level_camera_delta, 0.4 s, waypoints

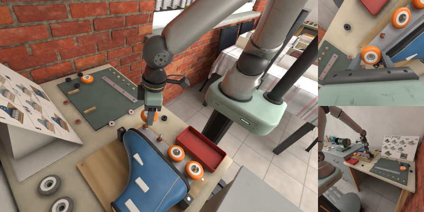R 22 390 363, 0 100 0, 9 0 -100, 59. Base. Camera 526, 10 69 72, 99 -14 0

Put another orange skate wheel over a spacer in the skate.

R544516457500500500490 B500500500
